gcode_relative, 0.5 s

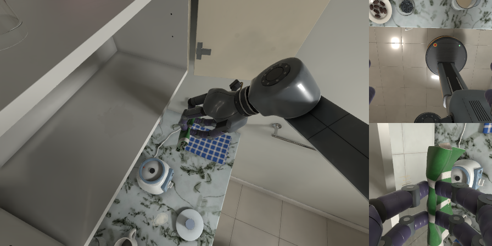R 649 -504 1429, 63 2 -78, -77 -3 -63, 1, tips 22 -7 176, 22 13 175, -22 11 174, -22 -9 175. L 379 234 1616, 0 0 -100, 0 -100 0, 151, tips 22 88 176, 22 -88 176, -22 -88 176, -22 88 176. Camera 566 -247 1852, 20 -50 -85, -93 -38 0

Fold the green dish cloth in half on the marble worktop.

T1 G91 G1 X-17.6 Y13.8 Z-112.5 A0.5 B-2.7 C2.2 S0.0
